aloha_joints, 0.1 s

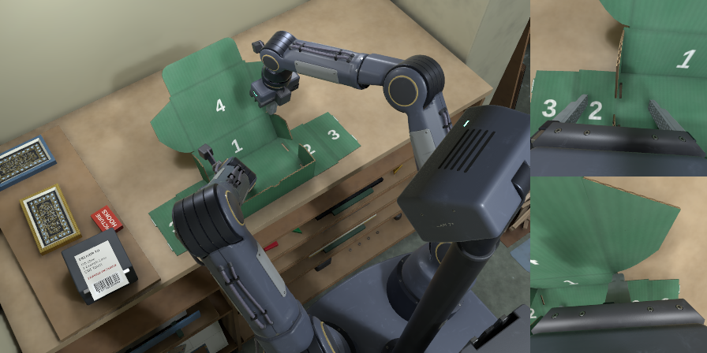R joints -13 48 2 63 -25 67 22, 616 -109 84, 14 0 -99, 1 -100 0, 0. L joints -13 34 4 111 -68 29 69, 515 117 18, 46 0 -89, -1 -100 0, 110. Torso joints 426. Base. Camera -183 433 1239, 46 -30 -83, -55 -83 -1
[-0.219, 0.586, 0.069, 1.941, -1.181, 0.503, 1.211, 1.00, -0.235, 0.846, 0.042, 1.107, -0.439, 1.174, 0.392, 0.00, 0.426, 0.000, 0.000, 0.000]

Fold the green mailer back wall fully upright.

[-0.221, 0.608, 0.048, 1.950, -1.215, 0.478, 1.235, 0.64, -0.262, 0.731, 0.028, 1.320, -0.469, 1.042, 0.463, 0.00, 0.424, 0.000, 0.000, 0.000]
